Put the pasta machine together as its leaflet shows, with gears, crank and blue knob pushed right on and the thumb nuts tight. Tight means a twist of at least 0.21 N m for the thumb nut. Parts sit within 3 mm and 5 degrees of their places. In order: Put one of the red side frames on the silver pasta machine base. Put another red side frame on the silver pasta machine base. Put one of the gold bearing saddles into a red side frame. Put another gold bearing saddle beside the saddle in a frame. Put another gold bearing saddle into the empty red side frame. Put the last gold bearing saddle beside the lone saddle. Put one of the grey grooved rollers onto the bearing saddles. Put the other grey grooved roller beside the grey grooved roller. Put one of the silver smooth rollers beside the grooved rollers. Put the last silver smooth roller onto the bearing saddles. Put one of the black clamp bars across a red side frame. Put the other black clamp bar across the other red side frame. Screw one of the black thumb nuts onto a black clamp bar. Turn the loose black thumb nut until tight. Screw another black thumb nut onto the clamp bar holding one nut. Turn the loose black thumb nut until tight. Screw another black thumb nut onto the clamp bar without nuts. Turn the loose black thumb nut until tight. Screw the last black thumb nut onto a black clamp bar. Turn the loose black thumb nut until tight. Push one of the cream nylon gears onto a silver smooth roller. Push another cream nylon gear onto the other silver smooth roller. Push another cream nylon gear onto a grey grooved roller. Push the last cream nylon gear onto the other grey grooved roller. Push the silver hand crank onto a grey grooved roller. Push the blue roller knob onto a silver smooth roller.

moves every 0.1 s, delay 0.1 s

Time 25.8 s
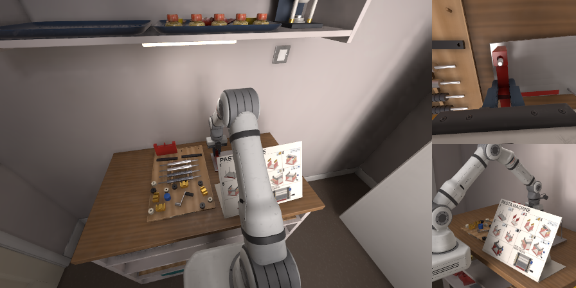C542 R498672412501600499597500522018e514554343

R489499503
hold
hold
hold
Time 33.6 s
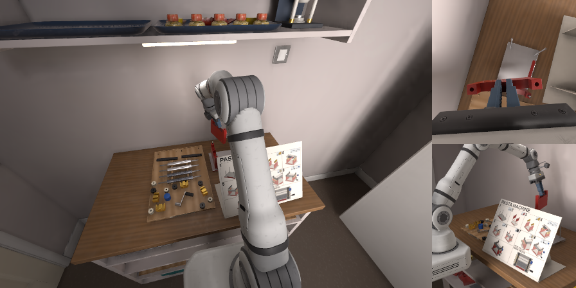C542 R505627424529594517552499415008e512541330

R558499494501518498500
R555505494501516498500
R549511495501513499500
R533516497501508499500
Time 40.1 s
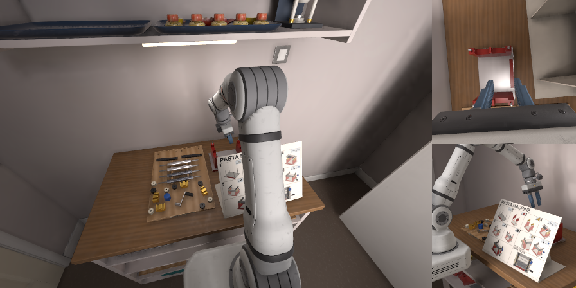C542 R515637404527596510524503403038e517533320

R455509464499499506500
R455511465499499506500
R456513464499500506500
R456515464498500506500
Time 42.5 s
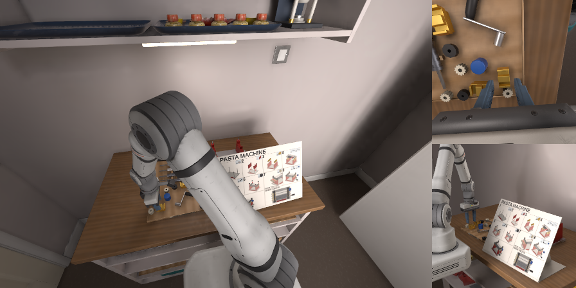C542 R433675336500600500522500402038e477541304

R501519500
R501523500
R500519501
R501511500
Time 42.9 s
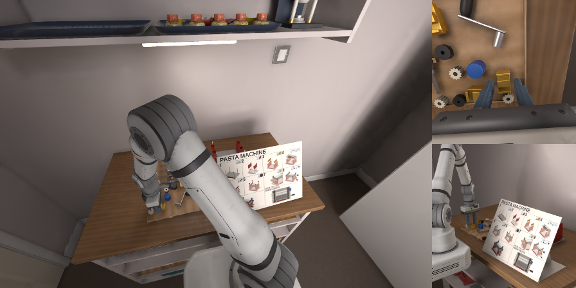C542 R433681335501600499522499402038e475544307

hold
hold
R500499500500500500462
hold
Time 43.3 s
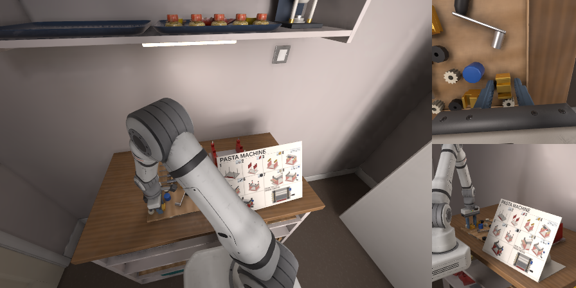C542 R433684336500600500522499402038e473546308

hold
R500500500
hold
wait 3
R502484502500497500500
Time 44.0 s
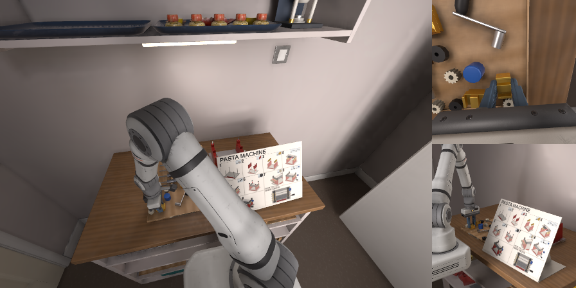C542 R433684336500600500522499402025e473546308

R505469505500493500500
R513458513501488501500
R521458521500485500500
R526462530500481500500
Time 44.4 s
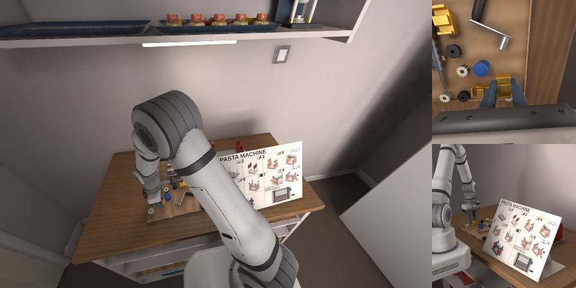C542 R436674338500600500531500405025e479540305

R530467534500479500500
R532472536500476500500
R534475537500475499500
R535479538501474499500
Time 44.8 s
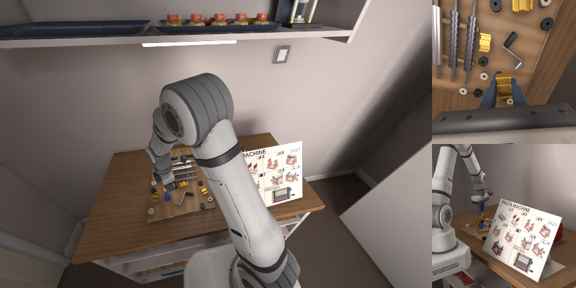C542 R449659353499600499560500420025e495533307

R535481538501473499500
R535483539501472500500
R536484539500472500500
R536486540500472500500
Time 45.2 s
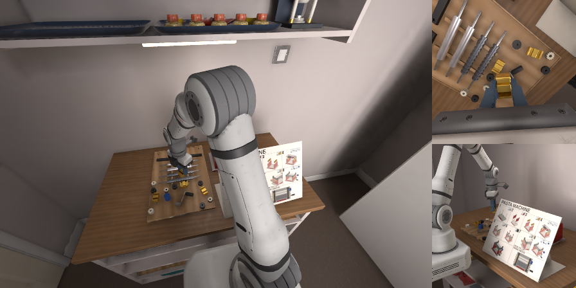C542 R461652367500600500583500444025e501532309

R536488540501473499500
R537490540501474499500
R537492540500475499500
R537495541500476500500
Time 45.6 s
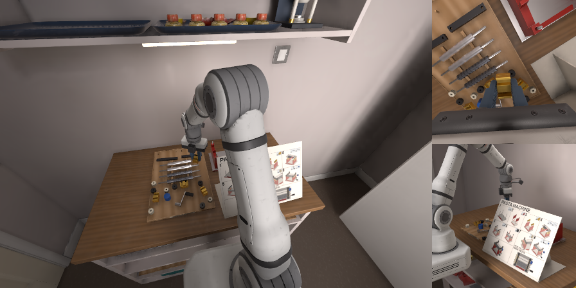C542 R476647383500600500598500479025e508533315

R537498541501478500500
R536503539501481500500
R533509535501484499500
R522519525500489499500
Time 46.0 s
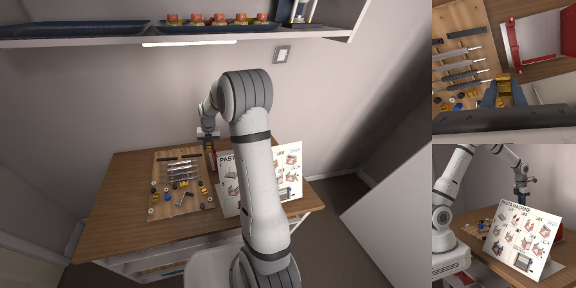C542 R491646400499600500600501510025e513537324

R512526514500494499500
R504527505
R501523501501499500500
R500514499
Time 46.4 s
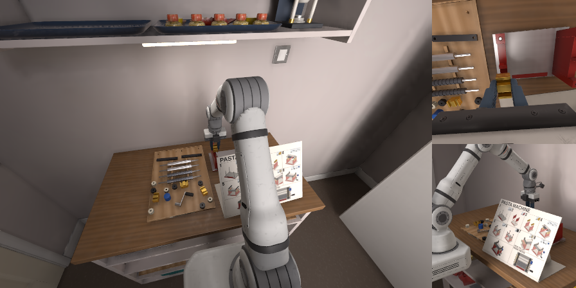C542 R497656407500600500598500521025e515543333

hold
hold
hold
R500501500
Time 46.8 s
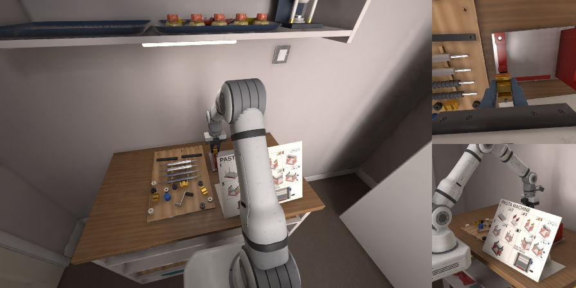C542 R497659407500600501598500521025e514544334

R500503499499500500500
R500505499
R500505500
R500505500
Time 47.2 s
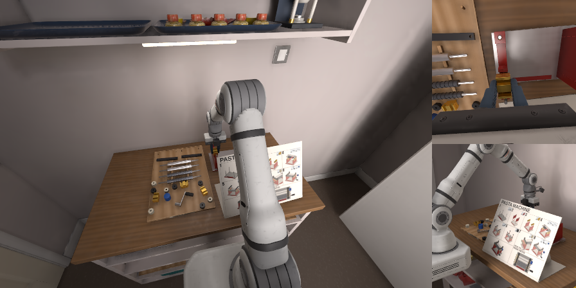C542 R497661406500600500598500521025e514545335

R500504500
R500505500
R500506500
R500506500
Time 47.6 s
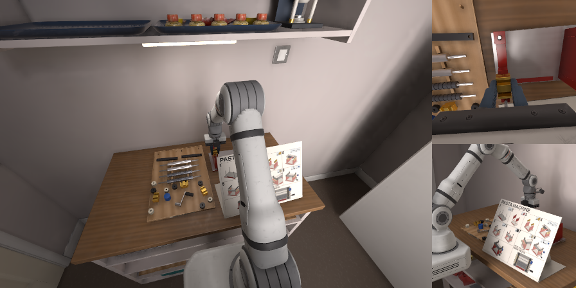C542 R497663407500600500598500521025e514546336

R500505500
R500505500
R500505500
R500504500
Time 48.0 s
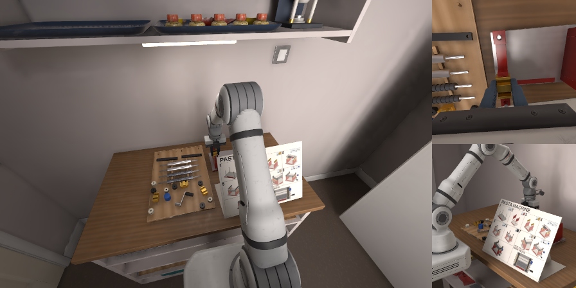C542 R497666407500600500598500521025e513547337

hold
hold
R500500500500501500510
R500500500500501500508
hold
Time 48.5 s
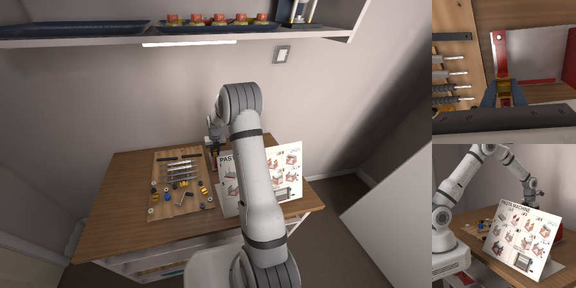C542 R497666407500600500598500520031e513548337

R500500499
R500494499
R500483499
R500471500
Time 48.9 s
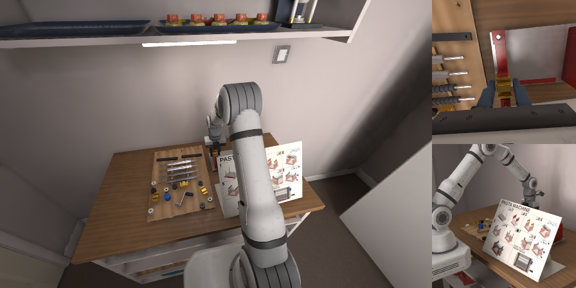C542 R497666406500600500598500520033e513547337

R499464499
R494465495500500500505
R485472488
R475482480
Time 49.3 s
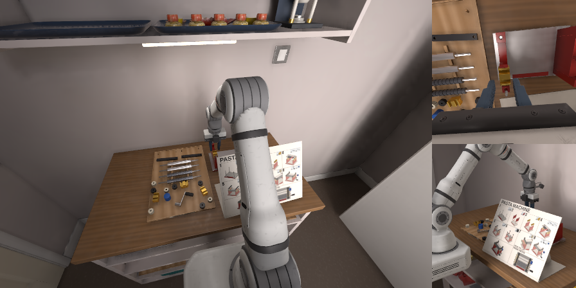C542 R496653406500600500598500520033e514542331

R465490473500501500500
R459498468
R457503466500501500500
R457508466
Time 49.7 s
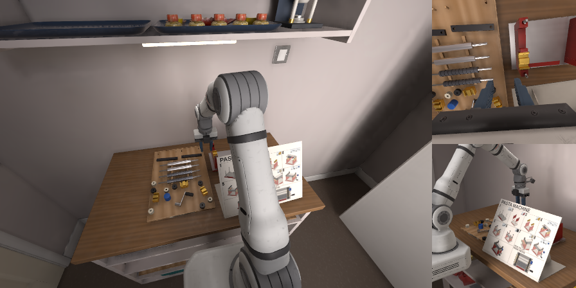C542 R484648396500600500598500519038e509537323

R458511467500501501500
R458513467499502501500
R459513468
R459514468500502500500
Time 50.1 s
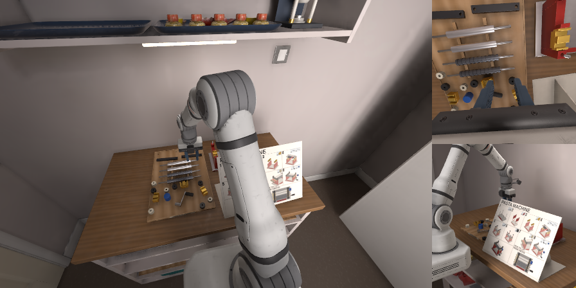C542 R466652382500600500598500517038e502536318

R459516467
R459517467500501500500
R459517468499501501500
R460518469
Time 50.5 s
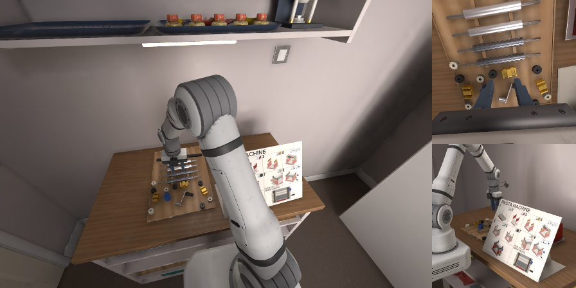C542 R450658369501600500599499515038e493538315

R460519469500502500500
R461520469
R462522470
R469522475
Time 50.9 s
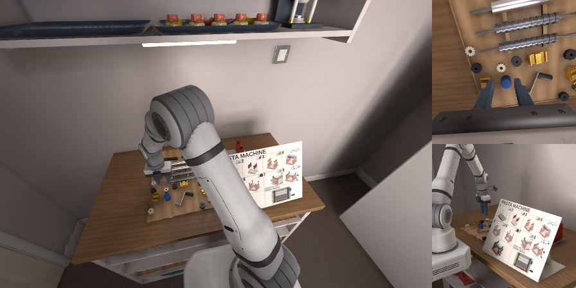C542 R434666356501600500599499513038e482542312

R479521483
R489516491500501501500
R495508497
hold
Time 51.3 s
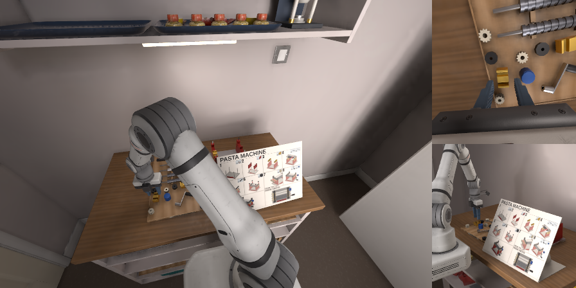C542 R424674349501600500599499513038e474547311

R500499500
hold
R501504500
R500514500
R500521500
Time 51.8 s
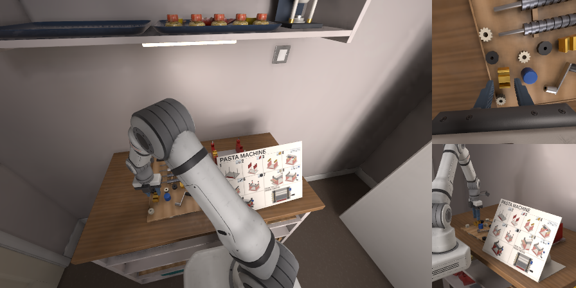C542 R424675348500600500599500512038e473547311

R500521500
R500515500
hold
hold
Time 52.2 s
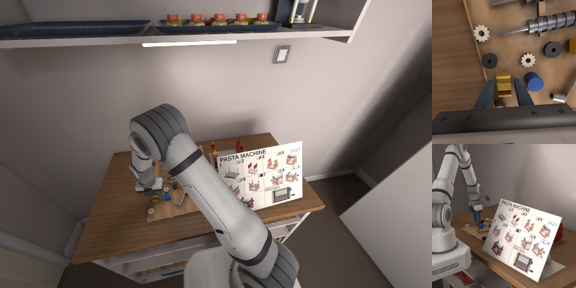C542 R424683348500600500599500512038e470552313

hold
R500500500500500500462
hold
hold
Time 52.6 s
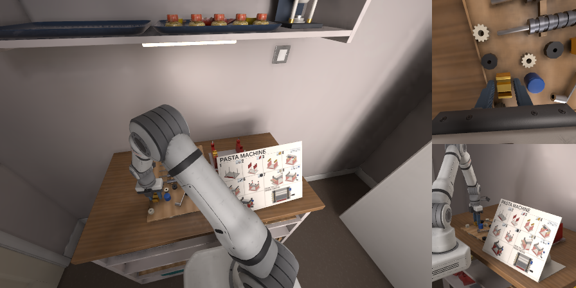C542 R424684348500600500599500512031e470552313

hold
hold
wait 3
R503483502
R507467506
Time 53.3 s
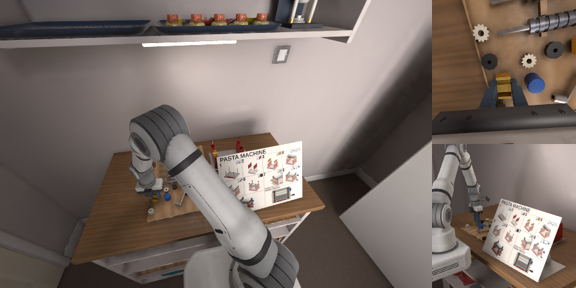C542 R424684348500600500599500512025e470552313

R515456514500499500500
R523458522
R530463530499499500500
R534468533
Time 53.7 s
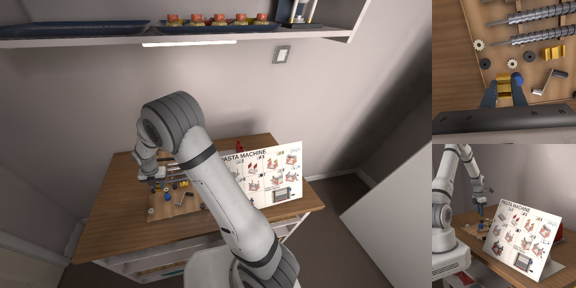C542 R430667355500600500599500513025e479544311

R536473535500499500500
R537476537
R538479538500498499500
R538480539
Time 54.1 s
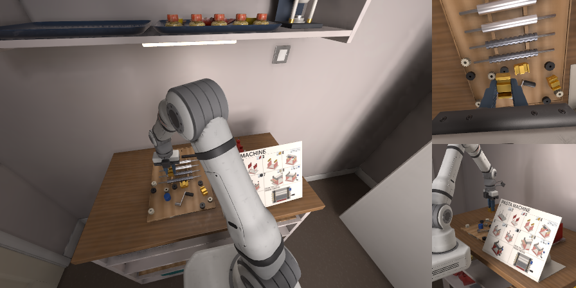C542 R447655372500600499599500515025e492538315

R539483538
R539485539501499500500
R540487539500498500500
R540488539
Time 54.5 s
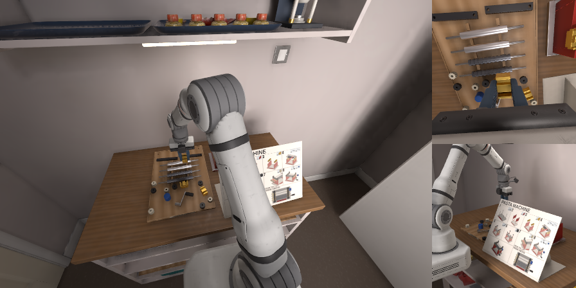C542 R461650386500600499599500517025e498538319

R540490539500499499500
R540492539501499499500
R540494540501498500500
R540498540
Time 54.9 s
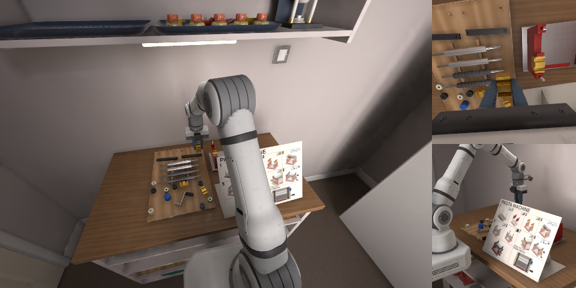C542 R477646402500600499598500519025e506540326

R539503539500499500500
R536510536
R526518525
R515525514
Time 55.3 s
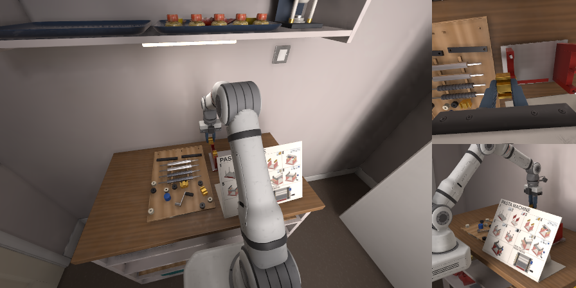C542 R492649417500600499598501520025e512547336

R505527505
R501524501
R500515500
hold
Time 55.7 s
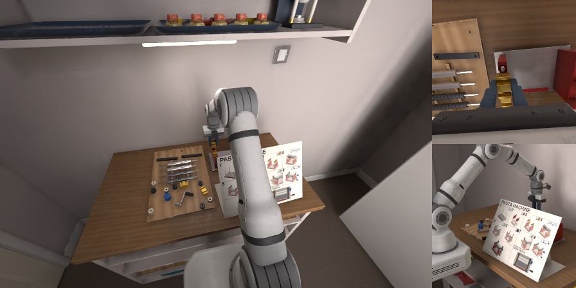C542 R495659419500600499598500520025e513552341

hold
hold
hold
R500502499
R500504499500499500500
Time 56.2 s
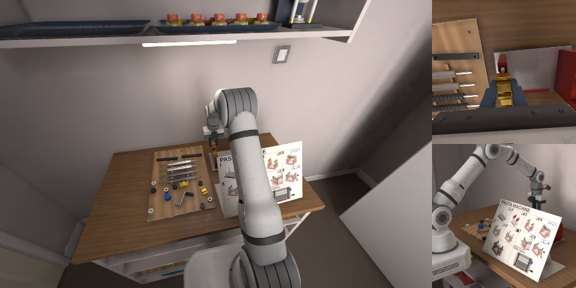C542 R495659419500600499598500520025e513553342

R500505499
R500505499
R500505499
R500505500
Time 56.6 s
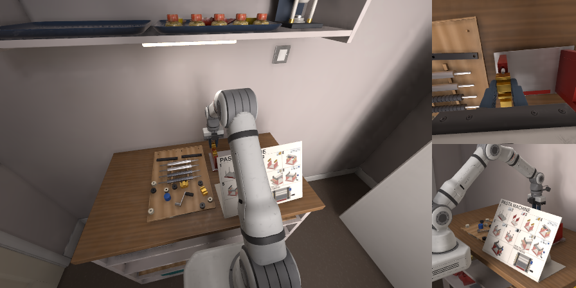C542 R495662419500600499598500521025e512554342

R500505500
R500505500
R500505499
R500505499
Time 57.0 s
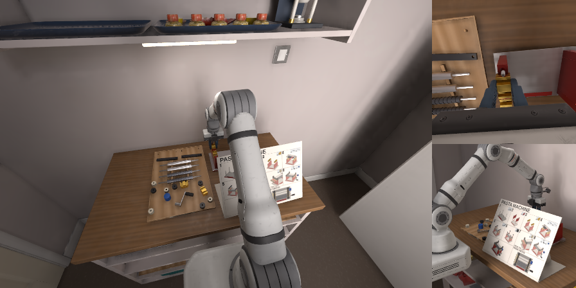C542 R494664419500600499598500521025e512555343

R500505500
R500504500
R500503500
hold
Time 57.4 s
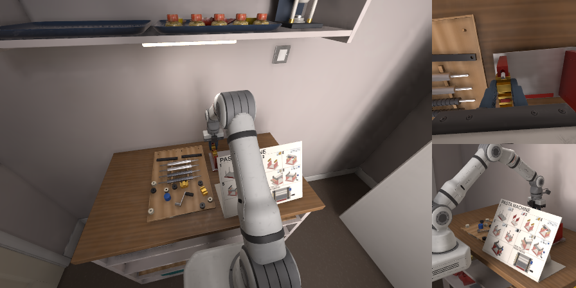C542 R495666419500600499598500521025e512556344

hold
R500500499500500500510
R500500499500500500508
hold
R500500500
